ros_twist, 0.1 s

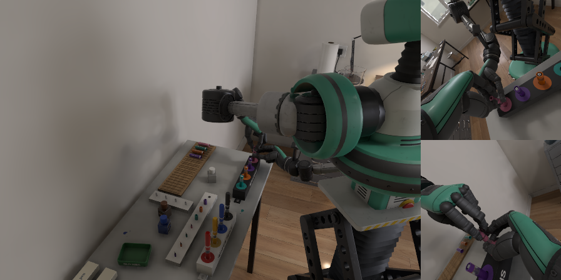R 469 162 73, 45 87 -21, 89 -46 1, 7, tips 16 34 124, 26 54 126, 7 56 125, -11 42 56, -22 41 51. L 471 169 110, 0 -1 -100, 57 82 -1, 1, tips 16 -40 123, 25 -56 126, 6 -56 124, -10 -42 56, -22 -42 51. Base. Camera -552 608 840, 82 -20 -54, -24 -97 0

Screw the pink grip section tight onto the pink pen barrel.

right_twist: {linear: {x: 0.000, y: 0.000, z: 0.000}, angular: {x: 0.00, y: 0.00, z: 0.00}}
right_gripper: {position: 0.000}
right_thumb: {thumb_x: 0.000, thumb_y: 0.000, thumb_z: 0.000}
right_index: {index_x: 0.000, index_y: 0.000, index_z: 0.000}
right_middle: {middle_x: 0.000, middle_y: 0.000, middle_z: 0.000}
right_ring: {ring_x: 0.000, ring_y: 0.000, ring_z: 0.000}
right_little: {little_x: 0.000, little_y: 0.000, little_z: 0.000}
left_twist: {linear: {x: -0.003, y: -0.013, z: -0.005}, angular: {x: 0.01, y: 0.04, z: -2.09}}
left_gripper: {position: 0.000}
left_thumb: {thumb_x: 0.000, thumb_y: 0.000, thumb_z: 0.000}
left_index: {index_x: 0.000, index_y: 0.000, index_z: 0.000}
left_middle: {middle_x: 0.000, middle_y: 0.000, middle_z: 0.000}
left_ring: {ring_x: 0.002, ring_y: -0.008, ring_z: -0.010}
left_little: {little_x: 0.000, little_y: 0.000, little_z: 0.000}
cmd_vel: {linear: {x: 0.000, y: 0.000}, angular: {z: 0.00}}
